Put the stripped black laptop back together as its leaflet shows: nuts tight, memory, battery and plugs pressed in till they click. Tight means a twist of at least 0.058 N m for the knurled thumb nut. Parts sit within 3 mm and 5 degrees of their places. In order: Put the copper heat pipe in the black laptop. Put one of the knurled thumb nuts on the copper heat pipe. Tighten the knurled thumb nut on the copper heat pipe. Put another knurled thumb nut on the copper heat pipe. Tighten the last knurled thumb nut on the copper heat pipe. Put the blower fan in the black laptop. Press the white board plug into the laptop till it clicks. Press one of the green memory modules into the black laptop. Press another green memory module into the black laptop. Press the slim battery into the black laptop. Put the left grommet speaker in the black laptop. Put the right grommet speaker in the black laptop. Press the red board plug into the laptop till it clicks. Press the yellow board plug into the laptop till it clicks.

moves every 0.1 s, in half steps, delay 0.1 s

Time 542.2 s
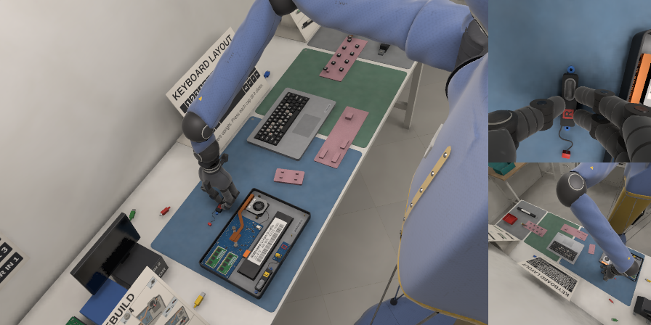C550 R441806460500600500587500450010t500483676i515515678m485516678e507660523

R502498498
Rt500504500i500496500m500495499
Rm500494499
Rt500505500i500495500m500494500
Rt500505500i500501500m500501500
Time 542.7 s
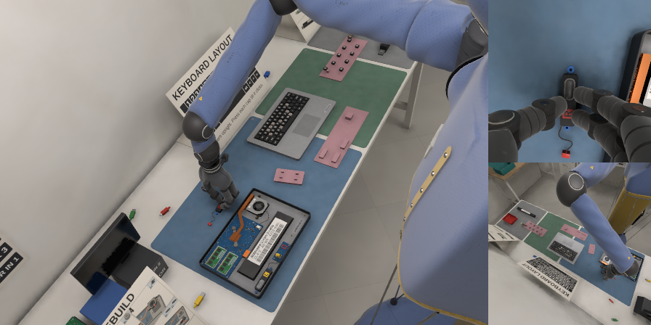C550 R442806460500600500587500450003t500487677i515513678m485512678e507660523

Rt500505500
Rt500501499i500498499m500497499
Rt500504498i500493498m500493498
Rt500507496i500490497m500489497
R502498500t500509496i500490497m500490497
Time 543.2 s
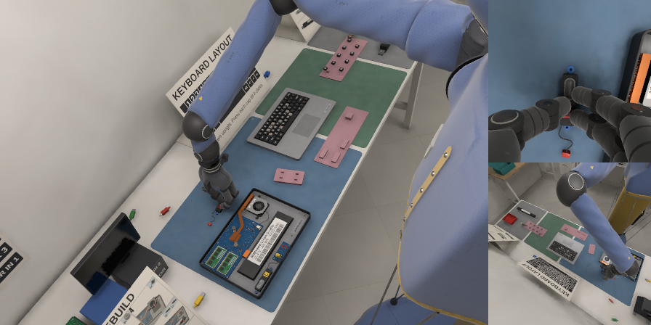C550 R442806460500600500587500450000t500490676i515511678m485511678e507660523

R502490500i500491497
R502482498m500491496
R501472496
R501466496
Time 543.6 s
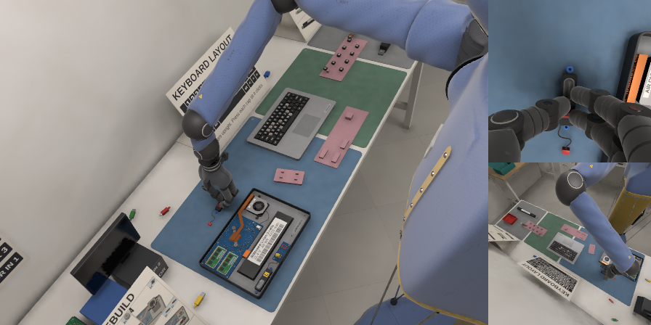C550 R442803460500600500587500450000t500489676i515510678m485510678e508658524

R500476498
hold
hold
R502480498
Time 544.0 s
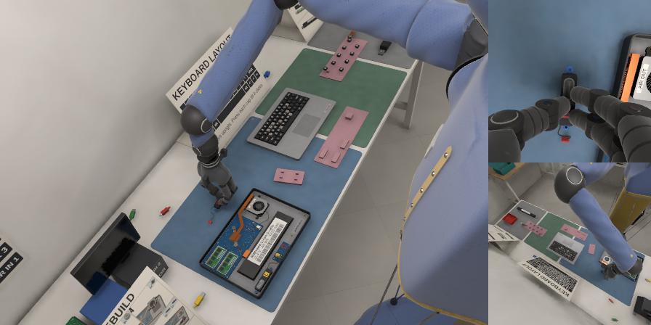C550 R442800460500600500587500450000t500489676i515510678m485510678e508656524

R503460495e503476504
R512438489500502500500e507460507
R527428481
R559446458
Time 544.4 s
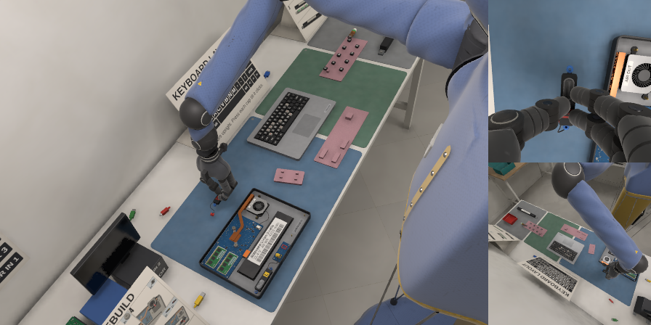C550 R444788458499600500586501449000t500489676i515510678m485510678e511648526

R590476438500502498500
R602490425e505504505
R606496424500504498500e500510500
R608500424e495512497
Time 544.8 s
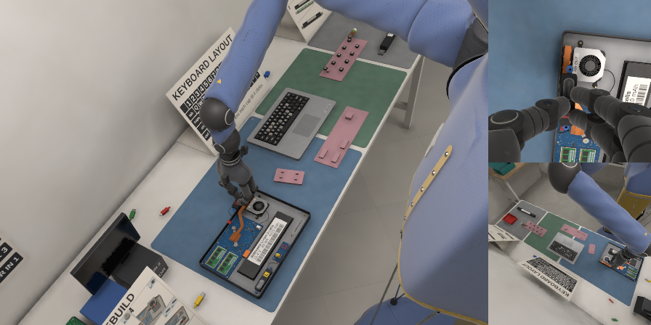C550 R466785444499600500585501448000t500489676i515510678m485510678e512648527

R606500424500502498500
R600498428498502498500
R593502433498502498500e483520485
R577500446500502498500
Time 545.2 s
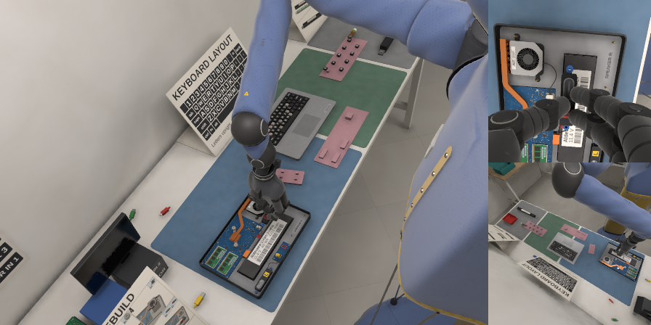C550 R485785430499600499584500446000t500489676i515510678m485510678e510651525

R559502458500502498500
R543510469
R528516478
R514510487
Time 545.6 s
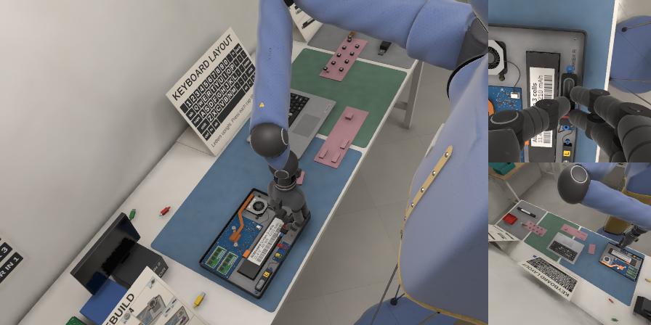C550 R498787422499600499584500445000t500489676i515510678m485510678e505656520

R505502495
hold
hold
hold
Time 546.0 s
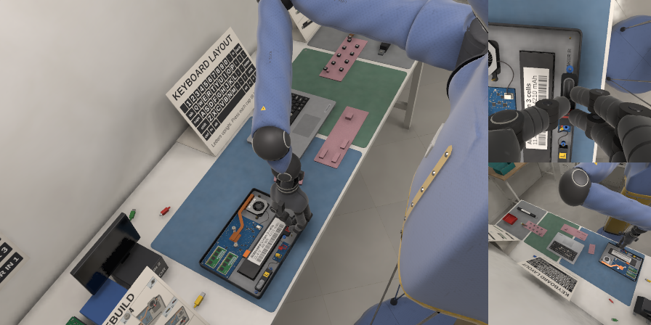C550 R498788422500600499584500445000t500489676i515510678m485510678e504656520

hold
hold
hold
R502510498
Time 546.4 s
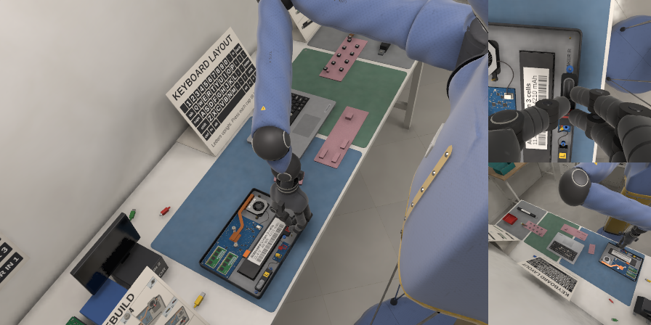C550 R498788422500600499584500445000t500489676i515510678m485510678e504656520

R502524498
R502532502502502500500e500520502
R505532505
R511528512
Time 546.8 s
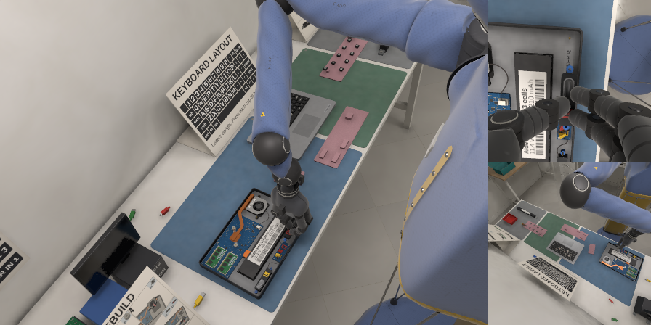C550 R499795423500600500583500445000t500489676i515510678m485510678e504661519

R516520521
R520512529
R520506529
R515506524
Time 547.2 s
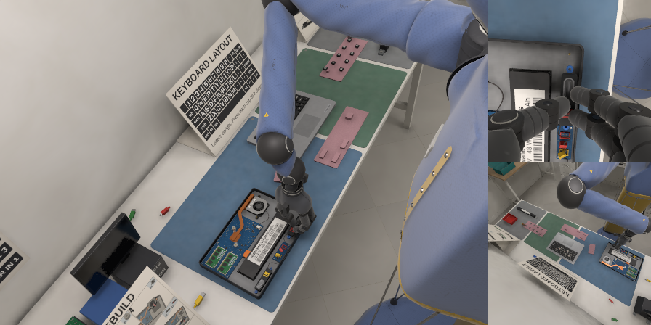C550 R502798429500600500583500445000t500489676i515510678m485510678e510663525

R509506515
R505504505
hold
hold
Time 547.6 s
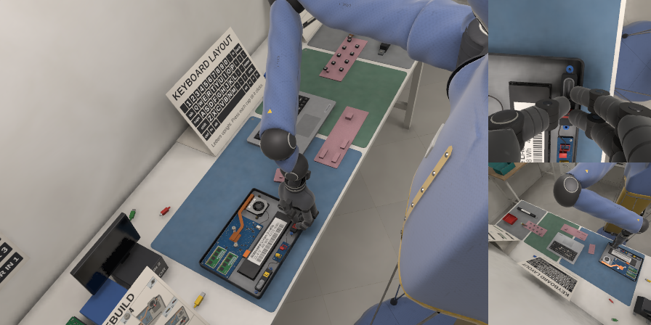C550 R503799431500600500583500445000t500489676i515510678m485510678e512664527

hold
hold
hold
R502500498
R502504498
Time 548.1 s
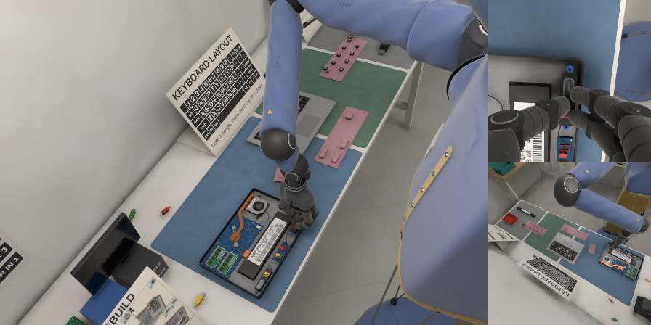C550 R504800431500600500583500445000t500489676i515510678m485510678e512664527

R502508498
R502508498
R502506498
R502504498
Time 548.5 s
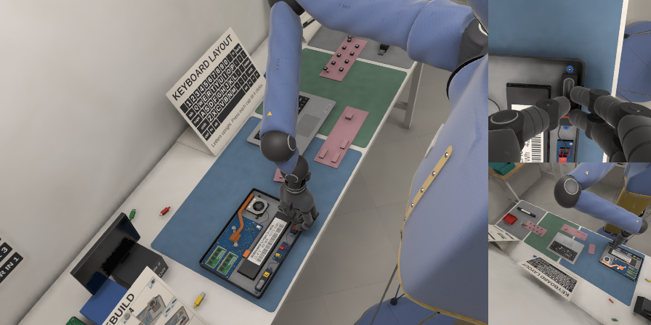C550 R504802431500600500583500445000t500489676i515510678m485510678e512666527

R502500498
hold
hold
hold
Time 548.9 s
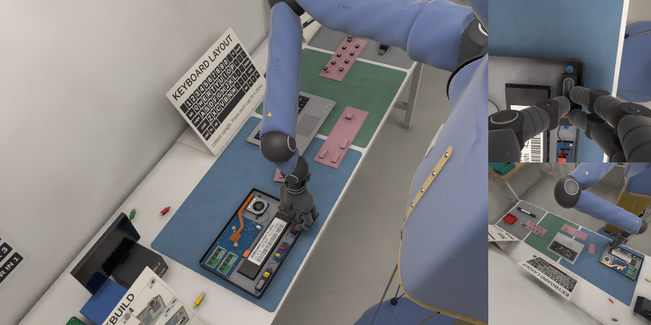C550 R504802431500600500583500445000t500489676i515510678m485510678e512666527

hold
Rt500509496i500493497m500493497
Rt500504497i500497498m500497498
Rt500498500i500502500m500502500
Rt500496500i500504500m500504500
Rt500496501
Ri500505501m500504501
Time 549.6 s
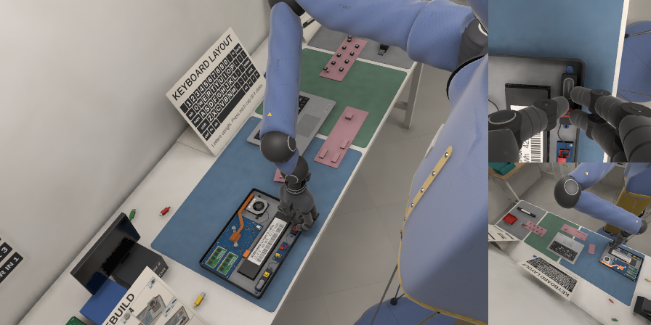C550 R504802431500600500583500445002t500487676i515511677m485511677e512666527

R502494498
R502488498m500503501
R501480496m500501500
R501474496i500499500e500478502
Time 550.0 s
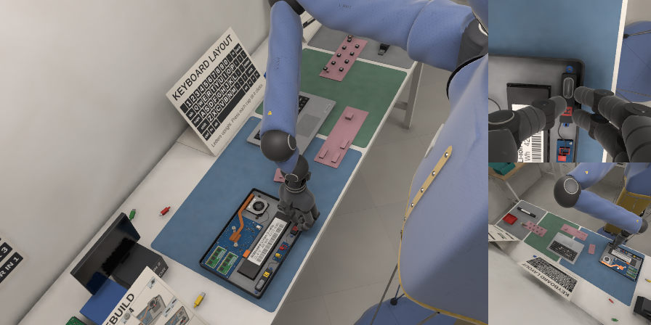C550 R504800431500600500583500445007t500485677i515515678m485514678e512665527

R500478498m500499500
R500488498
hold
hold
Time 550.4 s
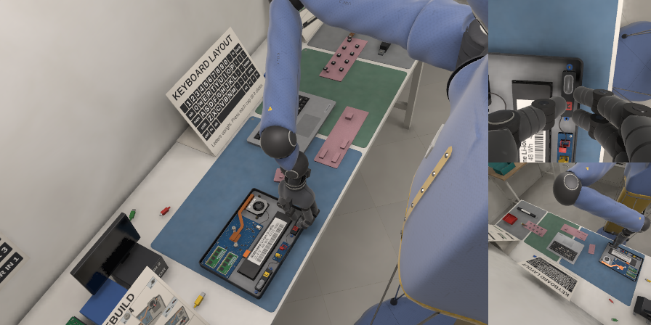C550 R504797431500600500583500445006t500485677i515514678m485514678e512662527

hold
Rt500489504i500511504m500511504
Rt500467508i500536508m500534507
Rt500443505i500557504m500552505
Rt500438497i500555499m500557499
Ri500544493m500547493
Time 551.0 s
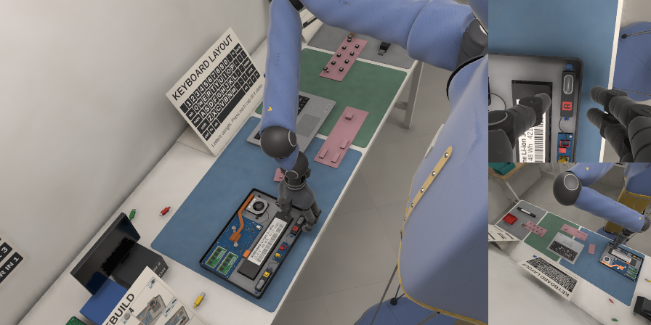C550 R504797431500600500583500445089t500443685i515556686m485553686e512662527

Rt500476493i500526494
Rt500489496i500513496
Ri500505498m500505498
Rt500501499i500503497m500502498
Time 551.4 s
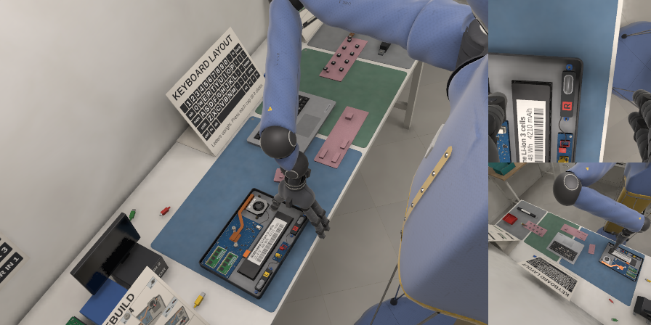C550 R504797431500600500583500445152t500408677i515589679m485589679e512662527

Rt500502499i500494501m500491502
Rt500523507i500478506m500478506
Rt500527508m500478506
Rt500527507i500478504m500478504
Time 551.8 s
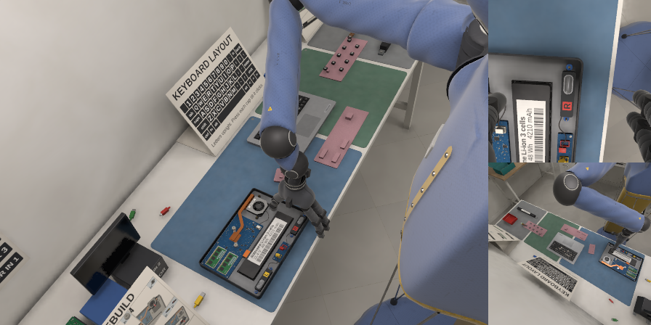C550 R504797431500600500583500445146t500414678i515583680m485581680e512662527

Rt500528505i500478503m500478503
Rt500528503i500478502m500478502
Rt500526500i500478500m500478500
Rt500517499i500478499m500478499
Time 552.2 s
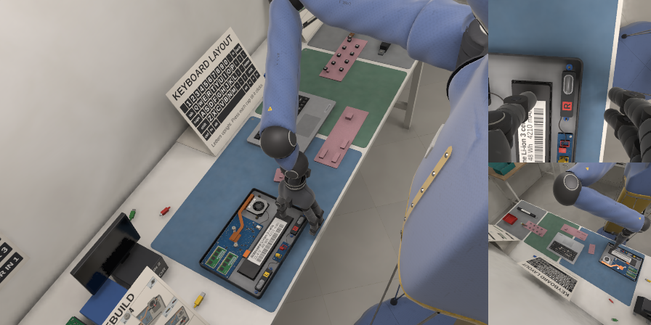C550 R504797431500600500583500445074t500455687i515552685m485550686e512662527

Rt500512498i500478498m500478498
Rt500512496i500479496m500479496
Rt500511496i500480496m500482496
Rt500510495i500485495m500487495
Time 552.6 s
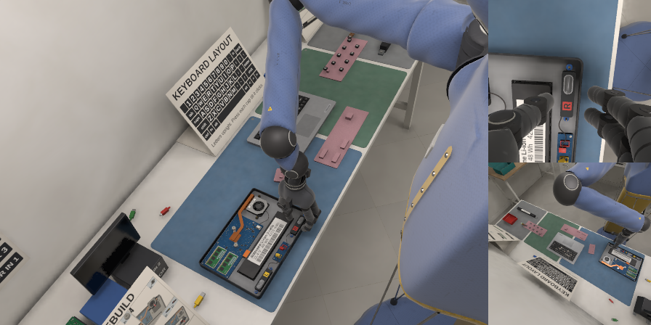C550 R504797431500600500583500445035t500470685i515529683m485527684e512662527

R500496498500502500500t500495494i500508495m500509495
R497496493500514500500t500487487i500517479m500517479
R491498485498532500500t500487481i500517481m500517481
R484498479496552501500t500491482i500509486m500509486
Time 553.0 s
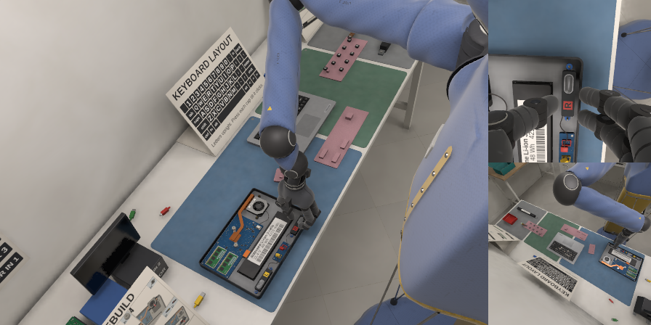C550 R503797430500600499579500438034t500470673i515527668m485526669e512663527

R477498474494568501500t500500489i500497496m500497496e505516505
R474502470492578502500i500487499m500487499e505518503
R474504468492582502500t500503499i500488500e502522500
R475506468493584503500t500506500i500488500m500488500
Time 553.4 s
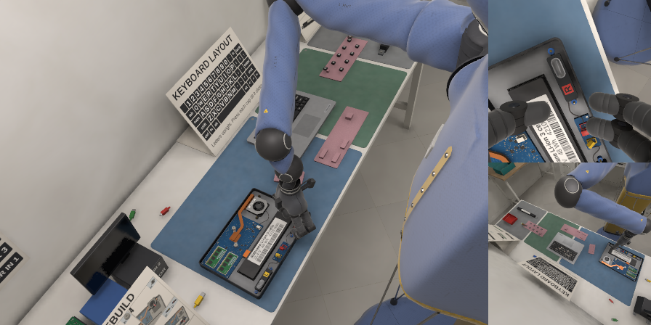C550 R497797425498600495536496407034t500468659i515524660m485524660e511667525

R475510468495586505500t500510500i500495500m500495500
R475514468495584507500t500512500i500495500m500496500e488534482
R475516468495582507500t500510500m500498500
R478516470497574507500t500501498i500495498m500495498
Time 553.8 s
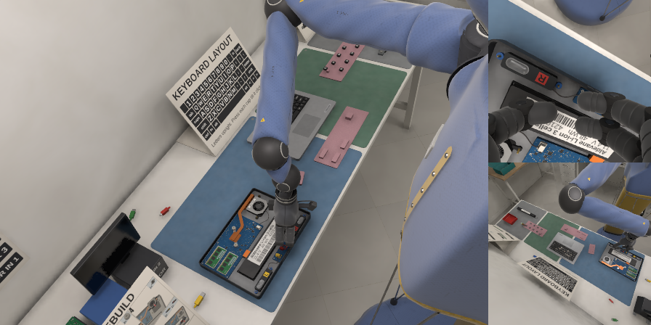C550 R492800419492600495480493402017t500477659i515517660m485517660e508673522

R483516475499562506500t500500499i500499500m500499500
R486512480499548504500t500501499i500498499m500498499
R491508485499534504500t500507497i500495498m500496498e489512484
R497502493501516504500t500501500i500500501m500500501
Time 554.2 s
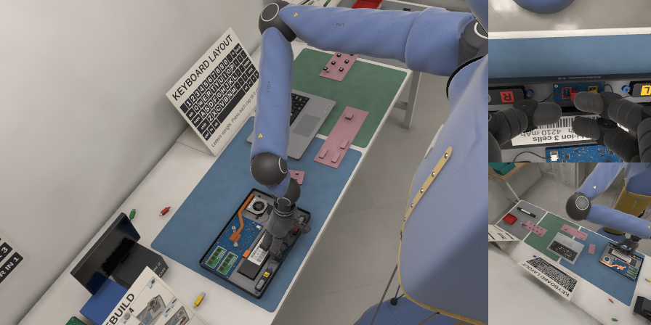C550 R488804413486599499434490425010t500481658i515514659m485514659e503680514

R499498496500504502500t500504499i500498499m500498499
Rt500499502i500504501m500503501
Ri500503501
Rm500503501
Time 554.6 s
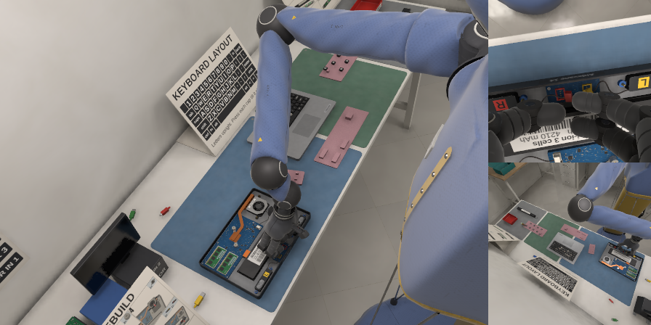C550 R487804413485599500431489428006t500484657i515513659m485513659e503680514

R500504498500502500500t500500501
R500512498500504500500
R502512500
R502508500
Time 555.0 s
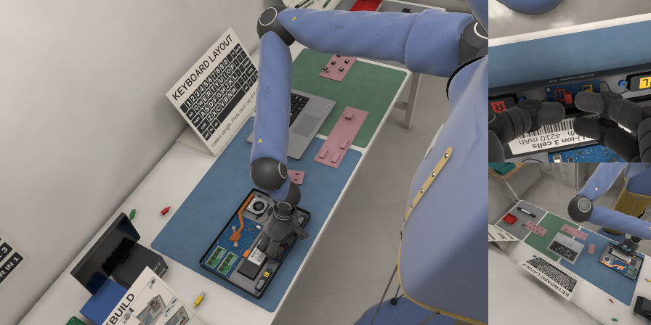C550 R487806413485599500430489429009t500483659i515515660m485515660e503681514

R502504498
hold
hold
hold
